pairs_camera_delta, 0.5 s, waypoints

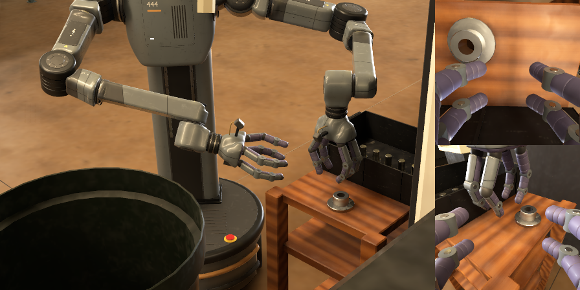R 179 42 1982, 97 24 1, -11 47 -87, 91, tips 22 -55 176, 22 55 176, -22 54 176, -22 -54 176. L 334 73 1992, 5 88 47, -69 -31 65, 50, tips 22 35 176, 22 -35 176, -22 -35 176, -22 34 176. Camera 1093, -5 -88 -47

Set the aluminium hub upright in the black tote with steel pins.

R: position x=+0 y=+0 z=+0 grip=-1 thumb thumb_x=+0 thumb_y=+0 thumb_z=+0 index index_x=+0 index_y=+0 index_z=+0 middle middle_x=+0 middle_y=+0 middle_z=+0 ring ring_x=+0 ring_y=-1 ring_z=+0 | L: position x=+9 y=+40 z=-38 thumb thumb_x=+0 thumb_y=+1 thumb_z=+0 index index_x=+0 index_y=+0 index_z=+0 middle middle_x=+0 middle_y=+0 middle_z=+0 ring ring_x=+0 ring_y=+0 ring_z=+0
